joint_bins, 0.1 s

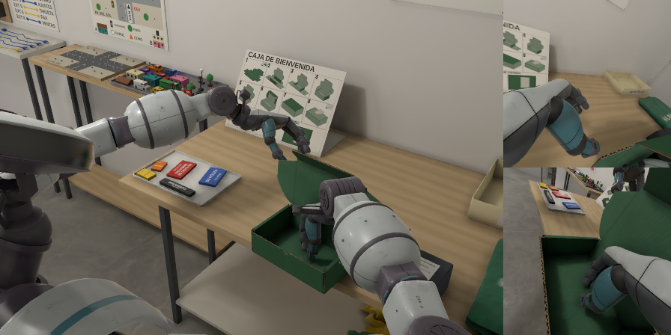R joints 102 41 -76 93 76 -59 9, 802 -84 24, -13 1 -99, 73 67 -9, 20, tips 21 39 153, 30 78 155, 6 80 153. L joints 107 35 -70 68 101 -47 33, 968 78 178, -13 -73 -67, -99 12 7, 74, tips 21 -11 153, 30 -105 155, 6 -105 154. Torso joints 367. Base. Camera -98 -578 898, 68 51 -52, 60 -80 -1

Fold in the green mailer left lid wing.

128 128 128 128 128 128 128 39 128 128 128 128 128 128 128 128 128 128 128 128 128 128 128 128 159 128 128 128 128 128 128 128 128 128 128 128 128 128
